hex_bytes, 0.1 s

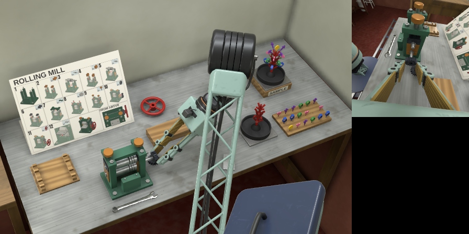R 11 1545 1209, -63 71 -31, -44 0 90, 39. Base. Camera 1611, 3 74 67, 100 -4 0

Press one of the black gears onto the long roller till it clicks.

8157FF810800800800D3C800800800
